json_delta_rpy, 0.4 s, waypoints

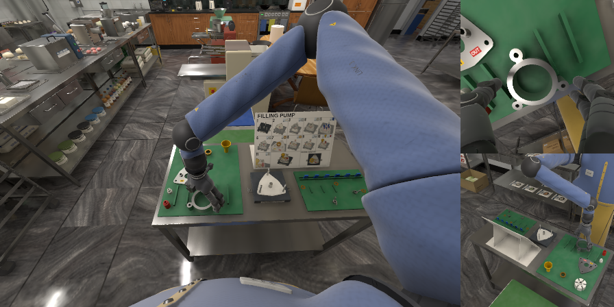R 491 99 60, 0 -1 -100, -55 -84 0, 136, tips 0 -80 177, 15 79 178, -15 78 178. Base. Camera 137 -5 722, 68 -2 -73, -3 -100 0

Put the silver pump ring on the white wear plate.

{"arm": {"position": {"x": 0.1, "y": 0.2, "z": -21.9}, "thumb": {"thumb_x": 0.0, "thumb_y": -0.2, "thumb_z": 0.0}, "index": {"index_x": 0.0, "index_y": -0.1, "index_z": -0.1}, "middle": {"middle_x": 0.0, "middle_y": 0.6, "middle_z": -0.2}}, "base": {"forward": 0.1, "left": 0.2, "turn_left": 0.0}}
